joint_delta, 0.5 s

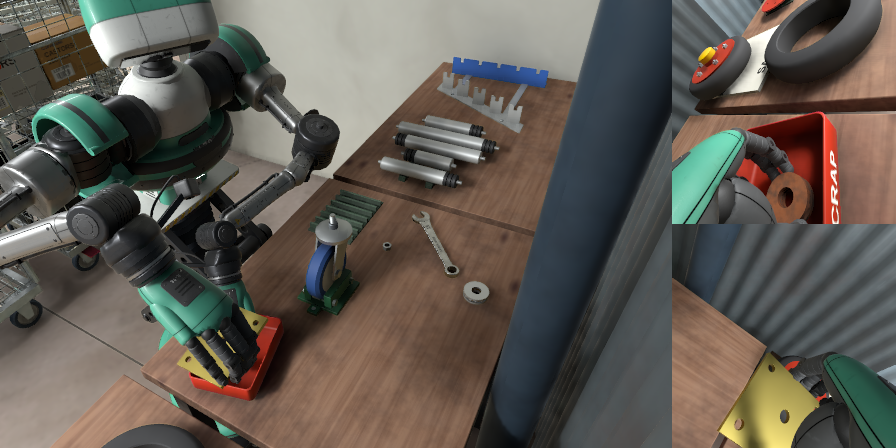R joints 87 82 -59 109 -101 77 -153, 504 -376 255, 0 0 -100, 100 0 0, 69, tips 15 4 125, 21 90 125, 4 86 125, -13 93 122, -28 89 109. L joints 76 -9 -92 86 39 -67 56, 374 -268 21, 0 0 -100, -70 71 0, 43, tips 15 -18 124, 24 -76 125, 6 -77 126, -10 -43 56, -22 -42 51. Torso joints 236. Base. Camera 852 -610 772, -42 64 -64, 86 51 -6

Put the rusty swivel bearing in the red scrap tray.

R501500501500500501500485t502524498i500487501m500499500r500496500l501500500 L499501500501501500500511t500507500i500493500m500494500r500501500l501500500 B500500500
